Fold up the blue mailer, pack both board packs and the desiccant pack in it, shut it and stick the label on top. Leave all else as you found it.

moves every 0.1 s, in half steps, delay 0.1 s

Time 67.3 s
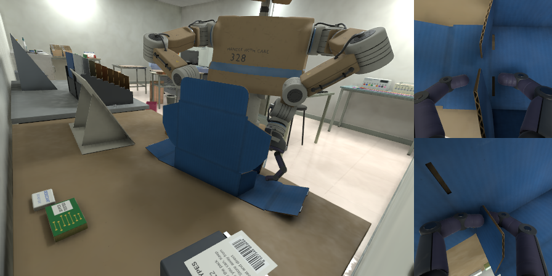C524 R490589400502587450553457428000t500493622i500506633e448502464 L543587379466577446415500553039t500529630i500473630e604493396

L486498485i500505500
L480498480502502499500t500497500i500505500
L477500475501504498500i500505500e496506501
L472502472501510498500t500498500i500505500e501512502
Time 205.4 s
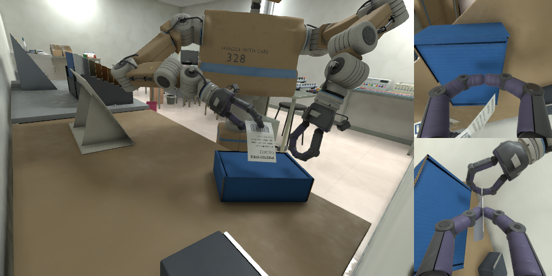C524 R535544379582537455506418443000t500492646i500505647e430525439 L561562370470595497509500400000t500509629i500495630e615468411

R502522499 L498498492
R502528501 L497498495e495514497
R501530502 L498498501501500502500e501516498
R501526504e503508505 L497498503501500504500e501514498
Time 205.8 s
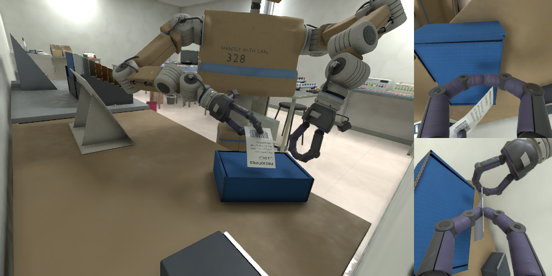C524 R535549378582537455506418443000t500492646i500505647e431527440 L561562368470595497510500400000t500509629i500495630e614469411

R502522506e503504505 L490496503500500506500
R501520512e501506510 L484496500498500509500
R501522518 L475498500497500513500
R499524521 L467500500499500519500
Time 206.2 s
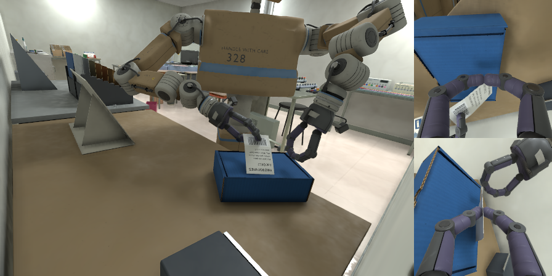C524 R535555380582537455506418443000t500492646i500505647e431529442 L557562368465594497509500400000t500509629i500495630e615471410

R500526523 L461502500500500523500
R501530520504500501500 L456504499498500525500
R500530516506500500500 L454506499496498526500
R501528512508500500500 L454510499496498526500
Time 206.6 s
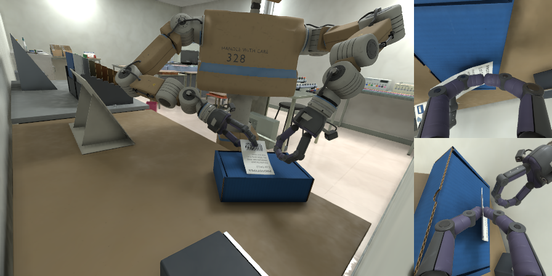C524 R535561384582538456506419441000t500492646i500505647e431532445 L548563367451587496509500400000t500509629i500495630e617477410

R501524510508500500500 L458512498498500523500
R502520506509500502500 L465516499497500521500
R501514504 L469520502499500519500
R501508504502500501500i500493497 L480520501499500513500
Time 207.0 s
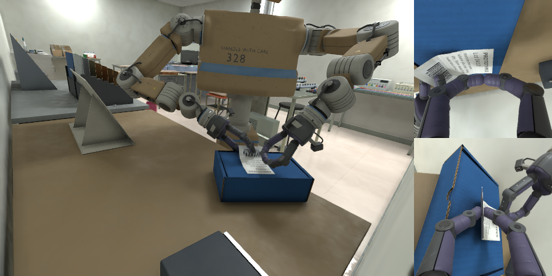C524 R535566385581541458506423437000t500493646i500505647e432533446 L539566366438578494510500400000t500509629i500495630e618485410

Rt500504498i500492496 L488522501498500509500
Rt500504498i500490495 L494520502
Rt500505497i500488494 L499516502
Rt500506497i500487494 L501516504
